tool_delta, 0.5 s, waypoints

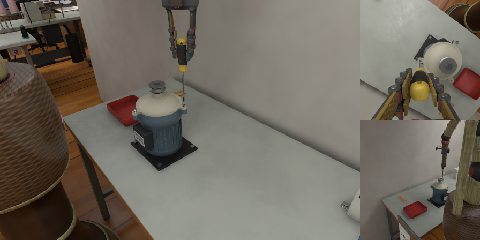R -4 240 725, -1 100 0, -96 -1 28, 31. Base. Camera 623, -3 55 83, 100 5 0

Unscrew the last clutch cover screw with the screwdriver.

R502501510500500488469 B500500500
